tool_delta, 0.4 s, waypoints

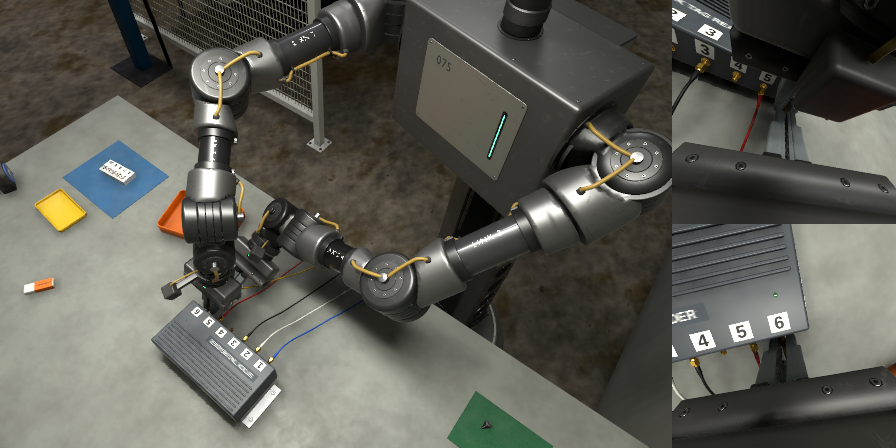R -259 888 432, -22 97 -7, -78 -13 62, 8. L -239 888 454, -64 49 -59, -75 -26 60, 2. Base. Camera 1786, 0 81 59, 100 0 0

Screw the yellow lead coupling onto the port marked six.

R499504502579500515492 L500500500500500500499 B500500500
